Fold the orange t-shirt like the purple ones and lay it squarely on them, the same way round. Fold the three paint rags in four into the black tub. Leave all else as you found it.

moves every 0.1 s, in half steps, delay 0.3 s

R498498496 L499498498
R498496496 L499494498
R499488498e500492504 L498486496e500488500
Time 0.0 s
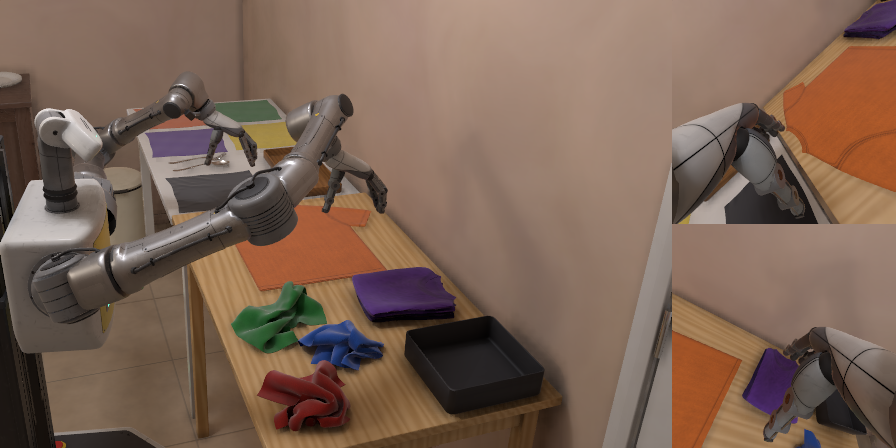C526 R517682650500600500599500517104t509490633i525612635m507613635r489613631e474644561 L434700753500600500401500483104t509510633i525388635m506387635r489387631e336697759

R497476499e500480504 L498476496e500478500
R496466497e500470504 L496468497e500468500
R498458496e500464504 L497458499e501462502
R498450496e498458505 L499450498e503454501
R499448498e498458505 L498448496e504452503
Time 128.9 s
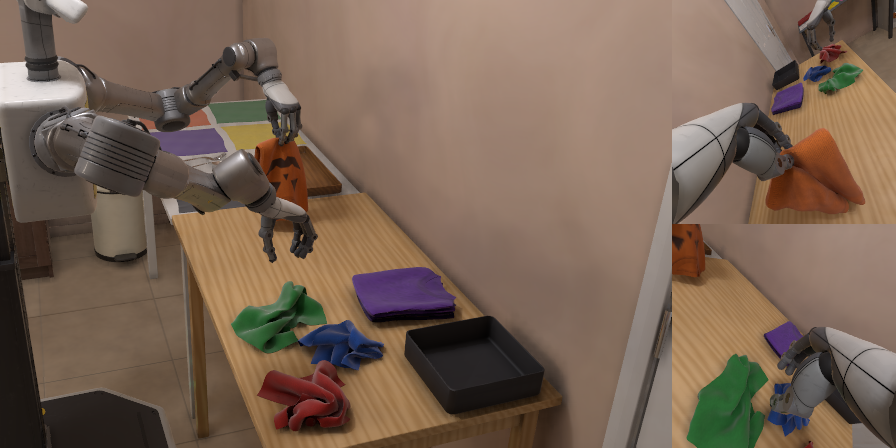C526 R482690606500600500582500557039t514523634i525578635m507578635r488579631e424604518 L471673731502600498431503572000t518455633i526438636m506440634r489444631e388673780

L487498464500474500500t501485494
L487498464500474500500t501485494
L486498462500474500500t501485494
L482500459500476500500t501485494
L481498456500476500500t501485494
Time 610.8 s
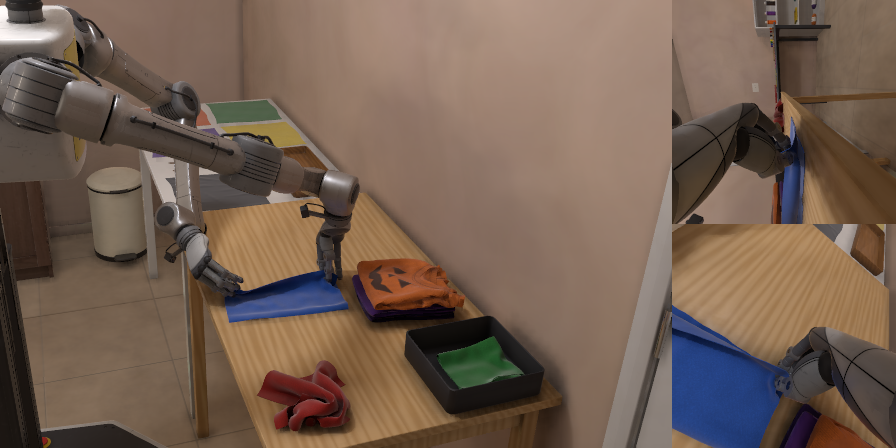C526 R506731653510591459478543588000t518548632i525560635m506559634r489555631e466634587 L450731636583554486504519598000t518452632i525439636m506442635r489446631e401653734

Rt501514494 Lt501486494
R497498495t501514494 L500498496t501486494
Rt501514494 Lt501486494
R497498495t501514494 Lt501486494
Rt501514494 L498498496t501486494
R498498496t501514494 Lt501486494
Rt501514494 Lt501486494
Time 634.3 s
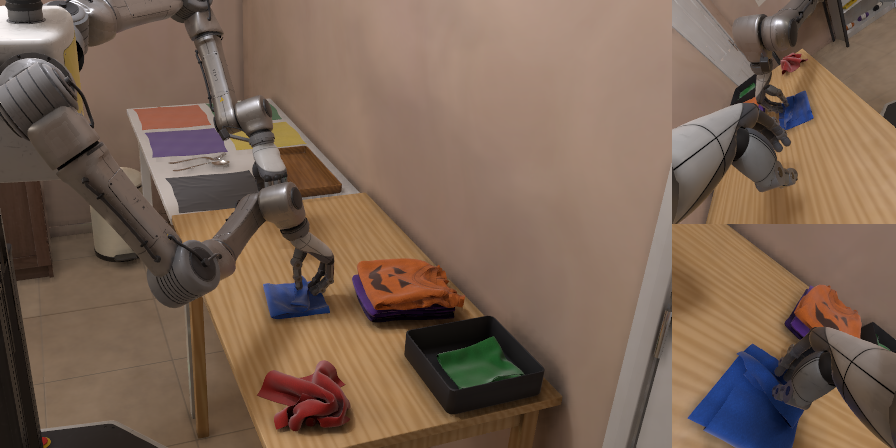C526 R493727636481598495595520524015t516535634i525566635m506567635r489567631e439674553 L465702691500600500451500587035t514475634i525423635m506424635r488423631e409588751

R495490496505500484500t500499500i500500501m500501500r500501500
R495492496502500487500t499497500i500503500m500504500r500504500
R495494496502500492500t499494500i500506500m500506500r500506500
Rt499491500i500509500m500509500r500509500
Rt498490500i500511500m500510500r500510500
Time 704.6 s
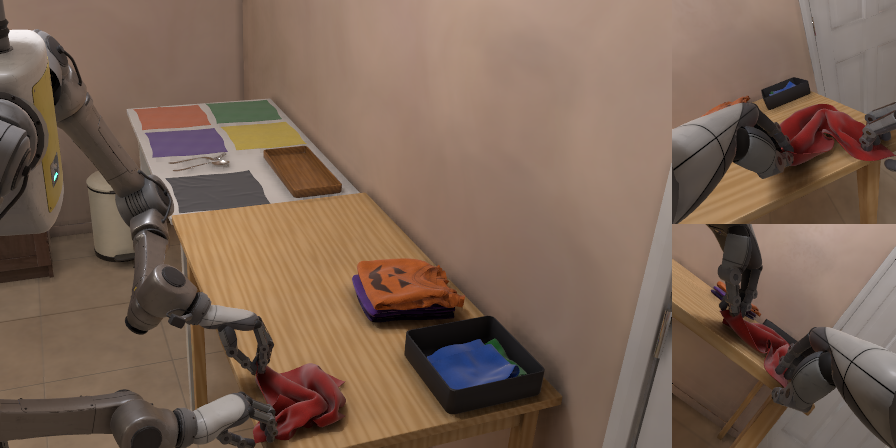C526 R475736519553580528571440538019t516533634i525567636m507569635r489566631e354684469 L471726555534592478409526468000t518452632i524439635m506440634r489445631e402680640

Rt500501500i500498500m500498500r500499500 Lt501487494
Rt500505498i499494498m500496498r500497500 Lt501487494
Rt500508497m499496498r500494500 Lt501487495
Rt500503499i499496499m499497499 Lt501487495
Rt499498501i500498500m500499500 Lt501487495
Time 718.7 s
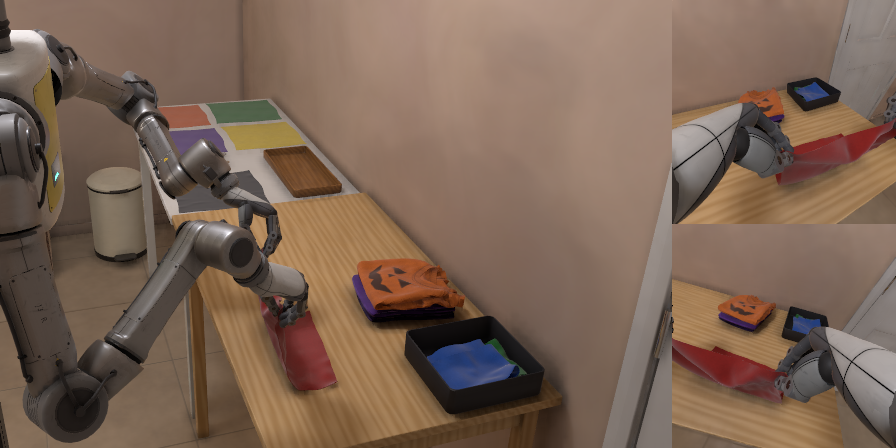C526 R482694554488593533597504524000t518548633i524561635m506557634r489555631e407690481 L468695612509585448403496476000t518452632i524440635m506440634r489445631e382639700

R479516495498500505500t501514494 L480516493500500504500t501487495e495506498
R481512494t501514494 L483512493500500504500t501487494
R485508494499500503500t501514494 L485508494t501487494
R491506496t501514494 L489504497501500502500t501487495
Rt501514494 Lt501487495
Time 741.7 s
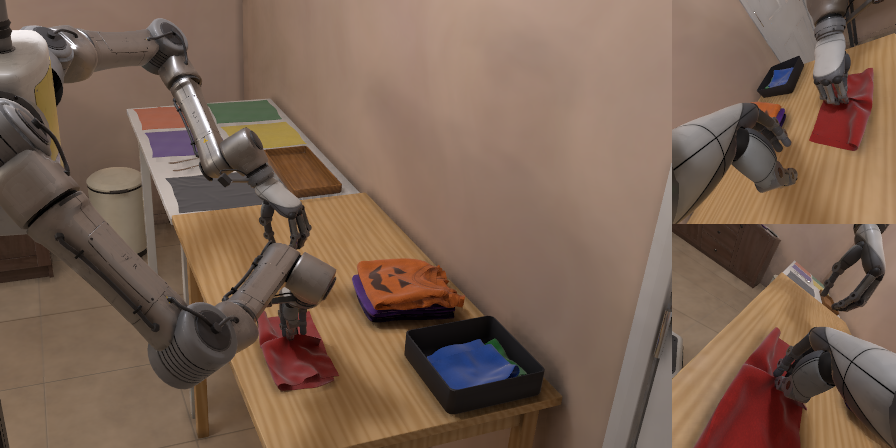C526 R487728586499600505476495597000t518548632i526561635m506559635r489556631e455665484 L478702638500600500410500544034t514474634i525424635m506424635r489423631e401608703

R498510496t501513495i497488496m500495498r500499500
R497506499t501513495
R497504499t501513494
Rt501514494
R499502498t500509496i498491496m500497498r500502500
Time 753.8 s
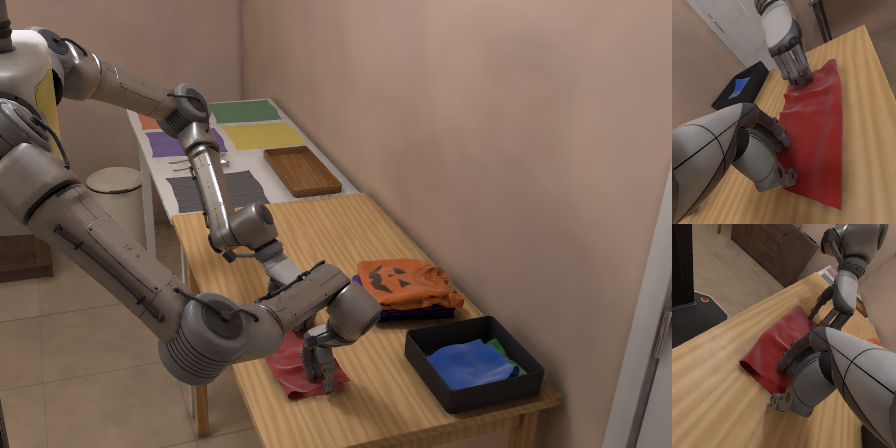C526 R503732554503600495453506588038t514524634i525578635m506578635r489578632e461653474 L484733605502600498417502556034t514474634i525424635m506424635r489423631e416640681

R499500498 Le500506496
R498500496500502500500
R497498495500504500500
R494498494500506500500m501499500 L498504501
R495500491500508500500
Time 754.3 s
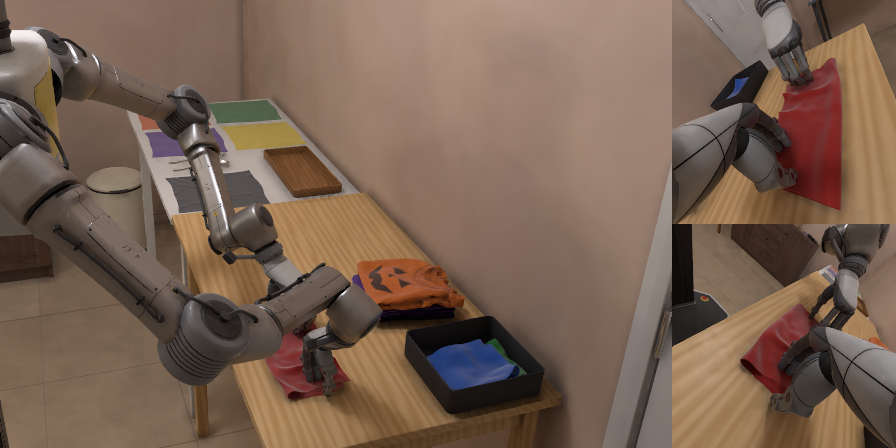C526 R503733554503600495453506588038t514524634i525578635m506578635r489578632e461654474 L485734605502600499417502556035t514475634i525424635m506424635r489423631e416641681

R495500491500510500500
R494498489500510500500
R494498489500510500500m499500500
R494500489500512500500
R493500490500512500500 Lt500499500
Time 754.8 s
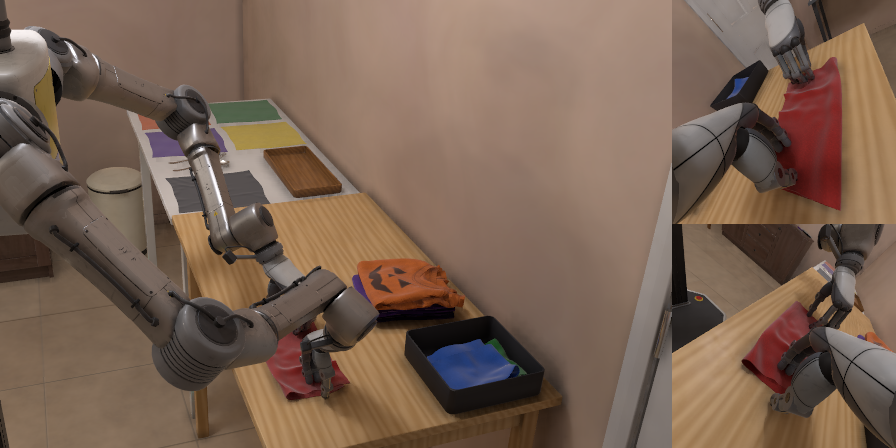C526 R502733552502600495459506591038t514524634i525578635m507578635r489578632e459654471 L485734605502600499417502556035t514475634i525424635m506424635r489423631e416641681

R492498489500510500500
R494498489500510500500
R495500491499510498500
R493500492500508500500
R494498494500506500500m501500500
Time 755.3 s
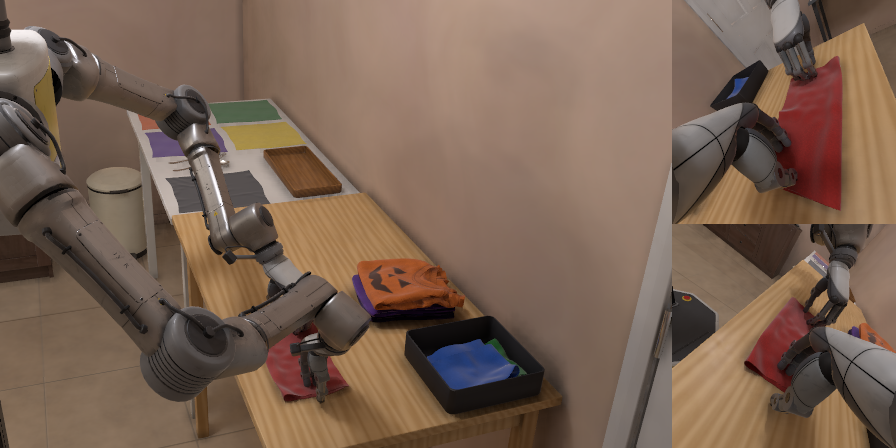C526 R501733549502600494469506595038t514524634i525578635m506578635r489578632e456655466 L485734605502600499417502556035t514475634i525424635m506424635r489423631e416641681

R497500495500504500500
hold
hold
L498496501
L498488501
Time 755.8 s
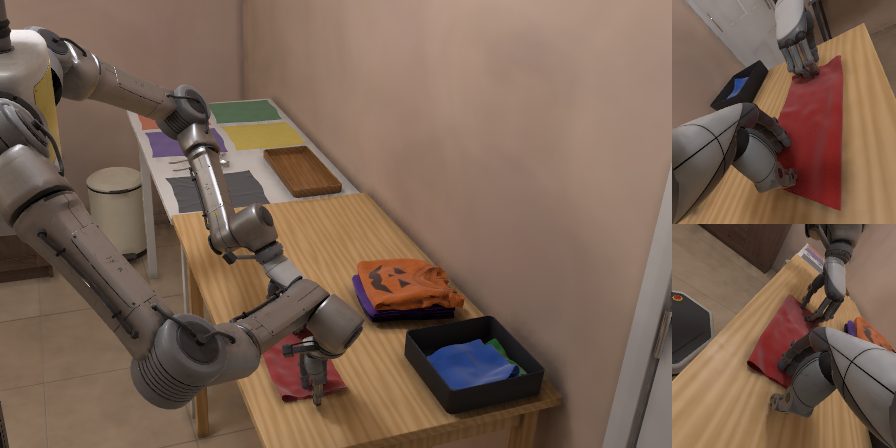C526 R500733547502600494475506597038t514524634i525578635m507578635r489578632e454656463 L485734605502600499417502556035t514475634i525424635m506424635r489423631e416641681

L498480501t500499500
R499498498 L498472501t500501500
R500498496m499500500 L497470499t500501500
R500500491i500500501 L498472501
R500500488 L499474503e512474505
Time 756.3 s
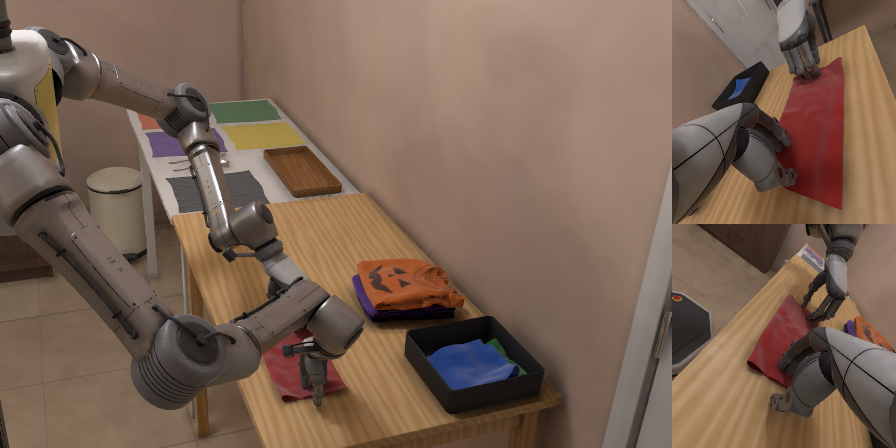C526 R500733547501600494475506597038t514524634i525578635m507578635r489578632e454656463 L485732605502600499417502556034t515474634i525424635m506424635r489423631e416639682

R502498487i500499500m500500501 L499472503500502500500
R503500485 L499472503
R503500480 L498472505
R505500477m500500499 L498470505501502502500
R506500474 L498470505
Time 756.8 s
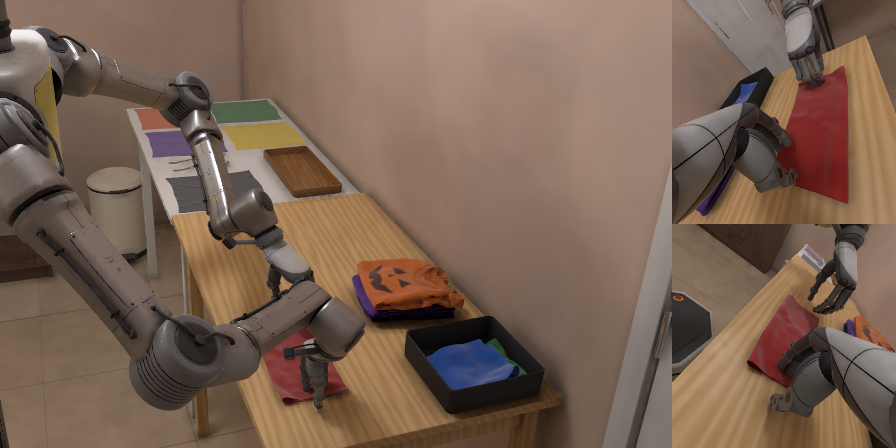C526 R500733545501600494475506597038t514524634i525578636m506578635r489578632e454655462 L485724605502600498417503556035t514475634i525424635m506424635r489423631e418633684

R509500470 L499468507500504500500
R510500467i500501500 L498470508
R509500466 L498472508501502502500
R509500463m500500501 L498474508501502502500
R509500463500500500500 L499472507501504502500
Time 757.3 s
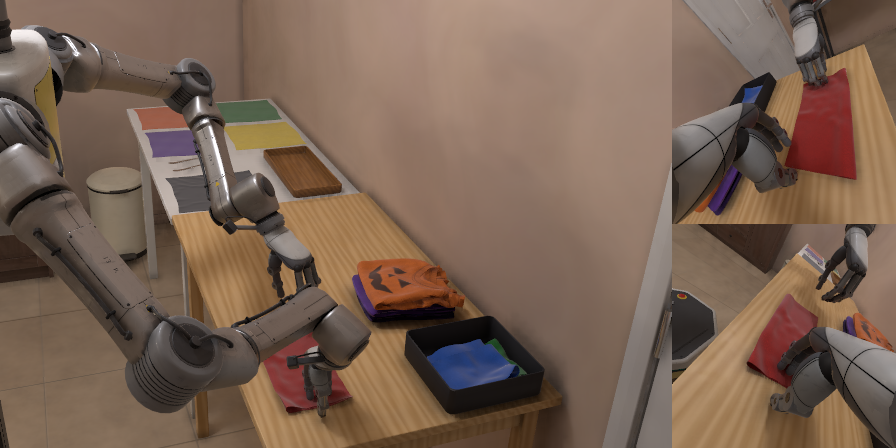C526 R502733539501600494475506597038t514524634i525578635m506578635r489578632e453654459 L485717607502600499418502558035t514475634i525424635m506424635r489423631e419626687

R509500463t500499500r500501500 L499476507
R509500463502502499500 L499478507
R509500463 L498480505500502500500
R507500467501500502500i500499500m501500500 L498480505
R508500468 L498484505501502502500
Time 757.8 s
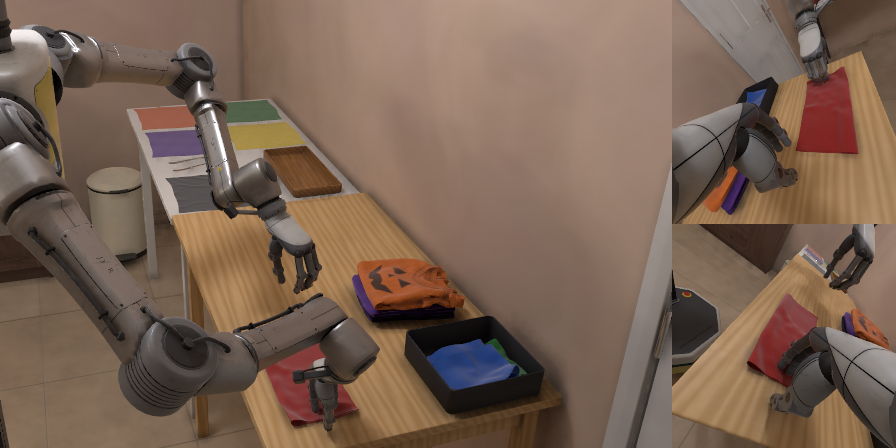C526 R505733529501600495475505597039t514524634i525579635m506578635r489579632e452652455 L485709610501600499420501560035t514475634i525424635m506424635r489423631e420618689

R509500470500500500500 L497488504501502502500
R506500474502500499500 L499490503
R505500479
R504500482501500502500
R503500485504500503500i500499500m499500500
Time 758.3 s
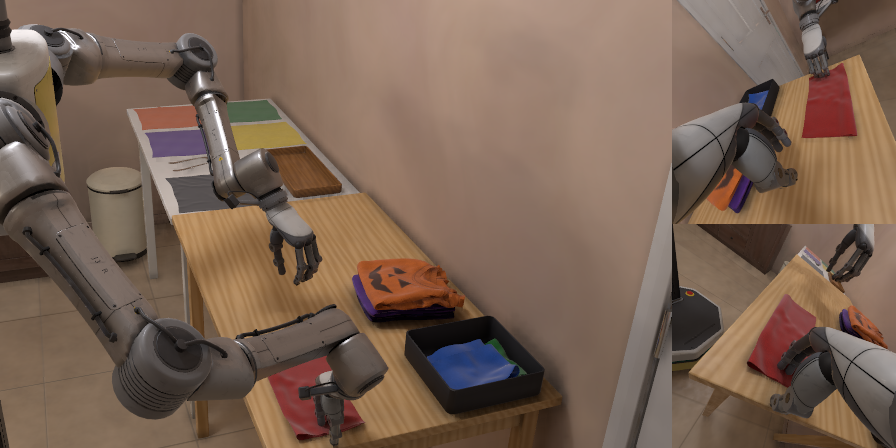C526 R508733520501600496476504597039t514523634i525578636m507578635r489579632e451650451 L485705611500600500421500561035t514475634i525424635m506424635r489423631e420613690

R503502489507500501500t500502500i500498500m499499500r500498500
R501502490513500502500t500504500i500497500r500495500
R500504491518500504500t500501500i500498500m500499500r500498500
R501506493521500505500t500502500i500498500r500498500
R499504494523500505500t500507499i500495499m500497500r500495500
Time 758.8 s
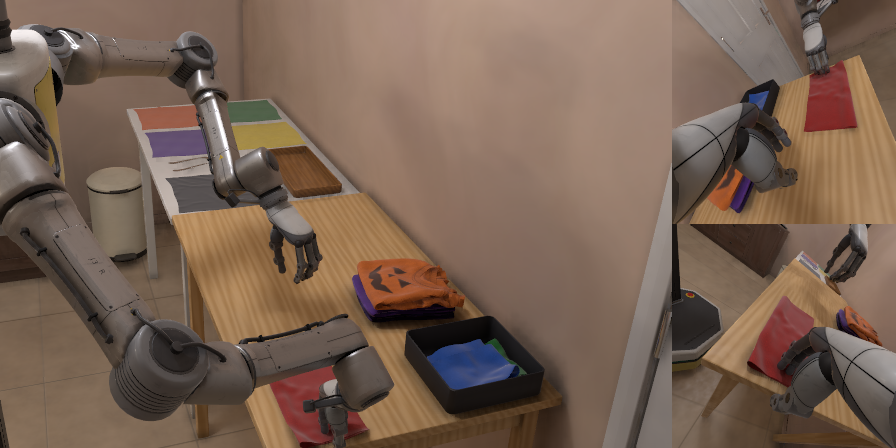C526 R510734516500600501476499597039t514523634i525578636m506578635r489579632e450650450 L485705611500600500421500561035t514475634i525424635m506424635r489423631e420612690

R501506493524500507500t500502500i500498500r500499500
R501506493524500507500t500502500i500498500m500499500r500498500
R501504493522500506500t500507498i499495499m500498499r500497500
R500504496518500504500t500501500i500497500m500497500r500498500
R500502496514500504500i500499500m500500501r500498500
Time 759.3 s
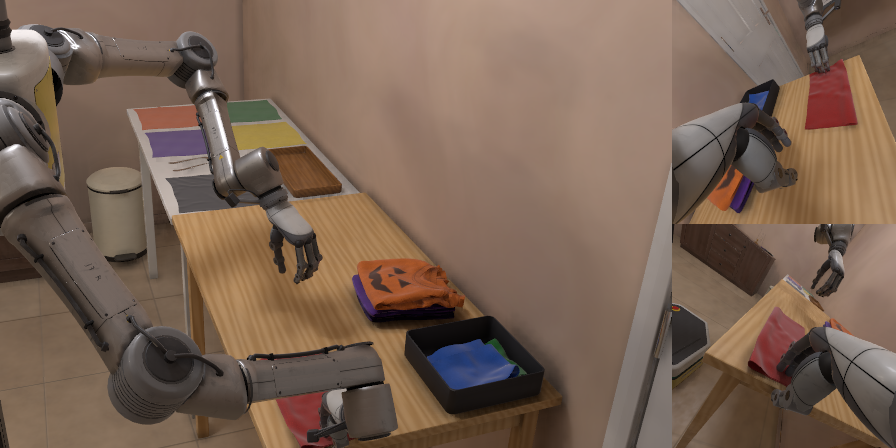C526 R510735515495598521476479595029t515529634i525574635m506575635r489573632e449654453 L485705611500600500421500561035t514475634i525424635m506424635r489423631e420612690

R500500496511500503500t500502500i500497499m500499500r500498500
R500500496508500502500t500500501i500498500m500498500r500499500
R501500493508500502500t500502501i500497501m500495500r500499500
R499500494511500503500
R500500496513500502500t500503500i500496500m500495500r500498500
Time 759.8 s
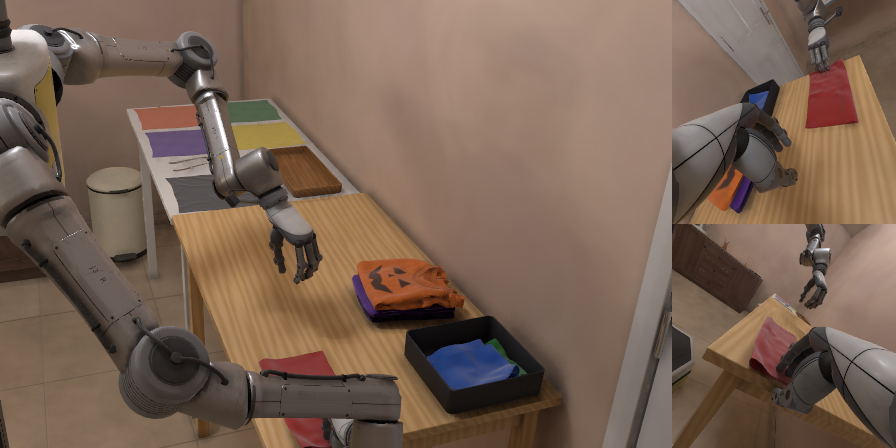C526 R510736514491593537478462590025t515531634i525571635m506574635r489570632e450657458 L485705611500600500421500561035t514475634i525424635m506424635r489423631e420612690

R501502493513500502500t500504499i500496499m500498499r500496500
R500500496514500504500t501510498i499493498m500497499r500494500
Rt500499500i500498500m500496500r500500499e517504536
R496498502t499497501e497518524
Ri500501500r500503500e490524524
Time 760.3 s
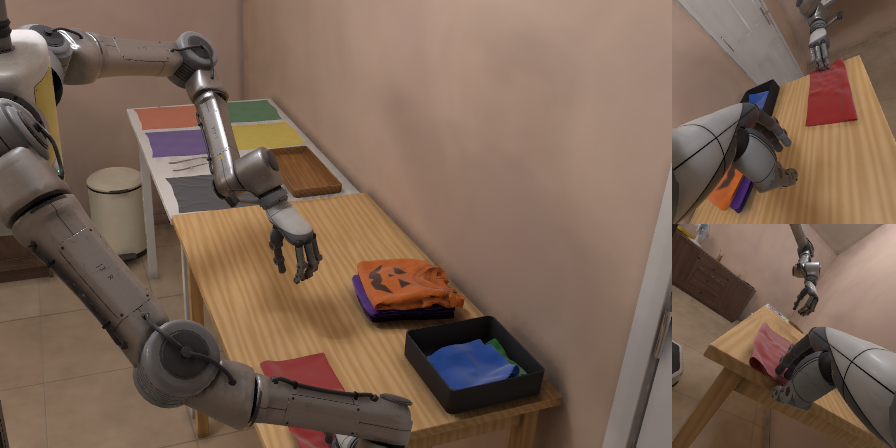C526 R511736512489588547479452585018t516535634i525568636m506570636r489567632e454657464 L485705611500600500421500561035t514475634i525424635m506424635r489423631e420612690

Re491524530
Ri500501500e493522533
Rm500499499e497518536
Re500514538
Re506510540
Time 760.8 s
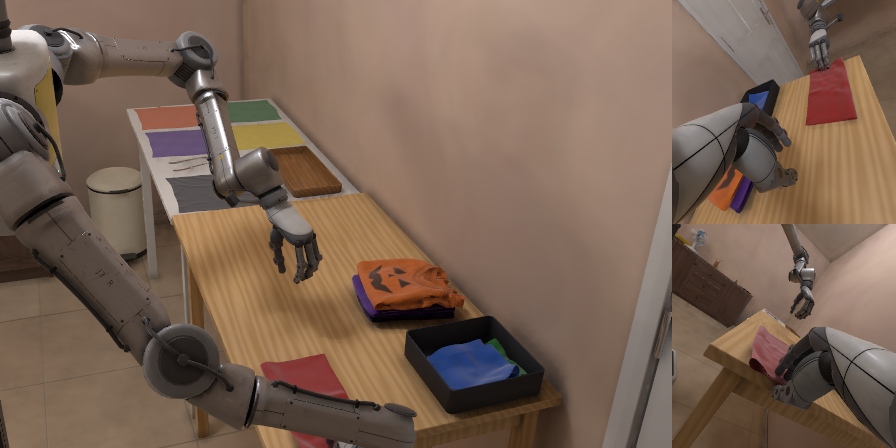C526 R511736512488585550479448583016t516534635i525566635m506567636r489568631e453662471 L485705611500600500421500561035t514475634i525424635m506424635r489423631e420612690

Re509506541
Rm500498500e513502541
Re518496541
R496496514504494500500t500502500i500499500m500499500r500497500e535474522
R495496512513494502500i500498500m500497500r500498500e560438488
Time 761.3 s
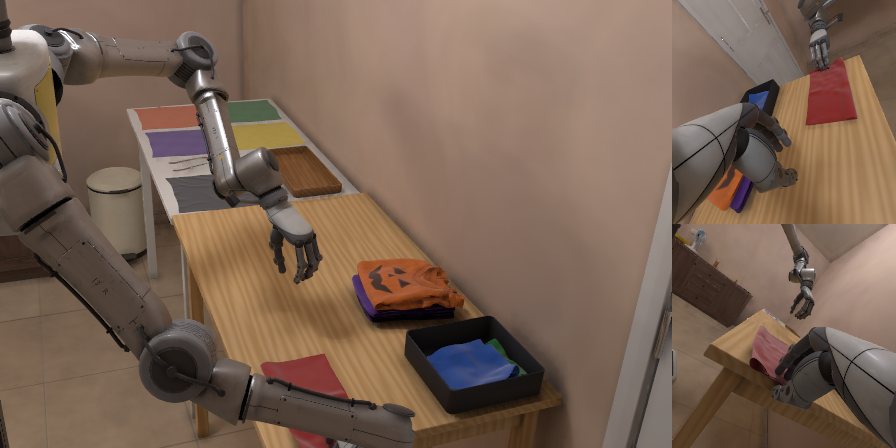C526 R511736512488585550479448583017t516534635i525567636m506567635r489568631e451667480 L485705611500600500421500561035t514475634i525424635m506424635r489423631e420612690

R496498489509502504500m500498500e558430473
R497498481t501504499e529458486
Re508486498
hold
R494496501m500497499
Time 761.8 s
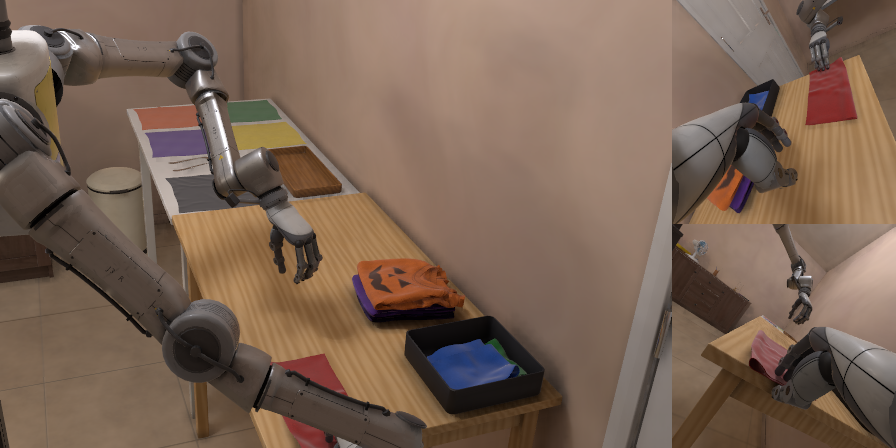C526 R511736513486582555479443579015t516535635i525566636m506567636r489566631e460658481 L485705611500600500421500561035t514475634i525424635m506424635r489423631e420612690

hold
Rt500502499i500497499r500497500
Rt501507498i499495499m500497499r500494500
Rt500502501i500497500m500496500r500498500
R492494502500502500500t500504499i500496499m500497499r500497500e493510495
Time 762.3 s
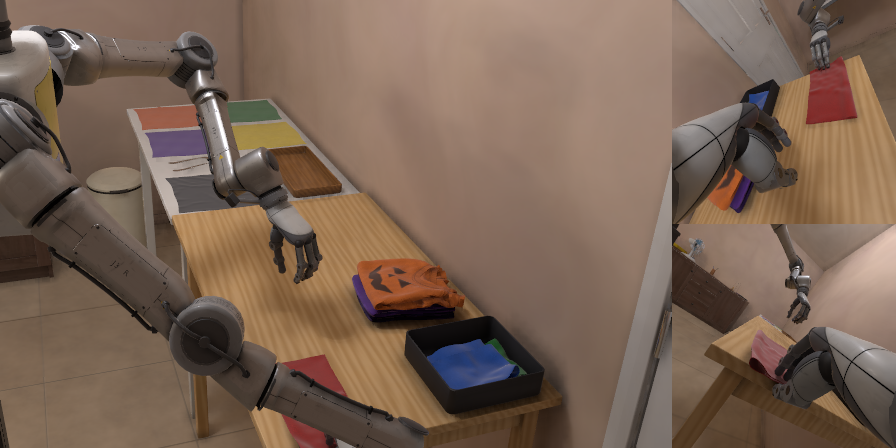C526 R511736512486582556480443579013t516537634i525565636m506566636r489566631e461656481 L485705611500600500421500561035t514475634i525424635m506424635r489423631e420612691

R491494500503502501500t501511496i499491497m500494498r500497500e488512495
R489492501504500500500t502518493i498488496m500492497r500495500e496506500
R494494501497500499500t501512496i499492497m500495498
R496494505486500496500t500506498i499496498m500498499
R494490506478500494500t499501500i500498500m500499500
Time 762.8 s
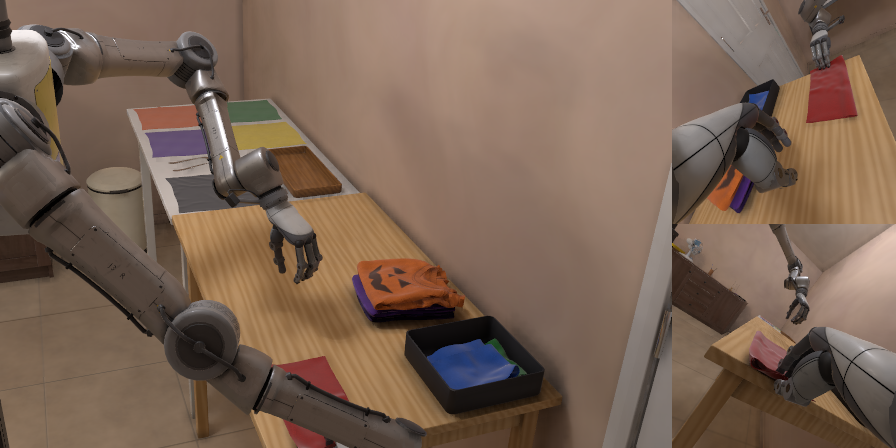C526 R511736511486581557481441579001t518544632i525560635m507562635r489559632e460658480 L485705611500600500421500561035t514475634i525424635m506424635r489423631e420612690

R491490505478500494500
R496494505484500495500t500502499i500497499
R497496504t500505498i499496498m500498499r500499500
Rt500506498i499495498
Rt500507498m500497499
